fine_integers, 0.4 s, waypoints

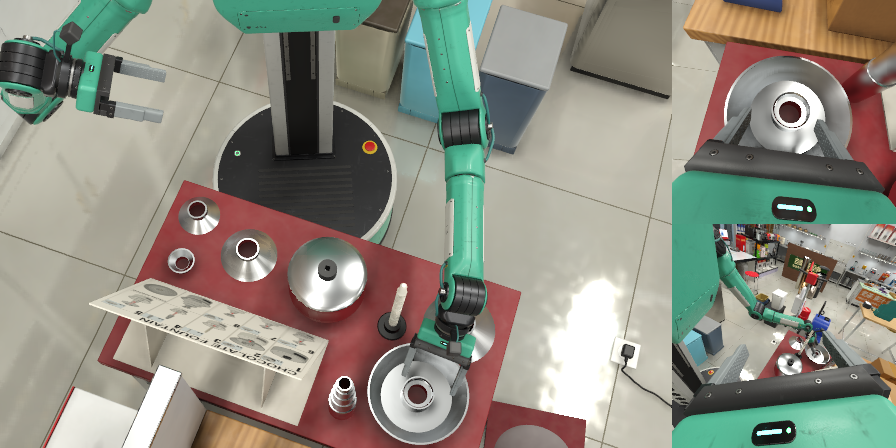R 395 -242 561, 8 95 -32, 91 6 41, 110. L 783 232 63, 60 -28 -75, -43 -90 0, 94. Camera 1126 -9 1683, -40 4 -92, 6 100 2
39521,-24172,56108,-12322,-17768,-13535,11000,78290,23236,6298,27320,-6197,10377,9359

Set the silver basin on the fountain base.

39658,-24225,56061,-12328,-17776,-13537,11000,79892,21162,2776,27315,-6186,10375,9359
